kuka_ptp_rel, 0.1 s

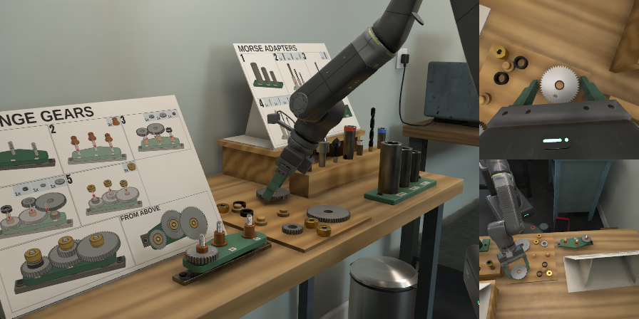R joints 15 38 93 17 20 153, 590 -184 24, 49 -3 -87, -5 -100 0, 85. Torso joints 391. Camera 374 917 365, 25 -94 -23, -97 -26 0

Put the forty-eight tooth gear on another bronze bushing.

GRIP(61.4)
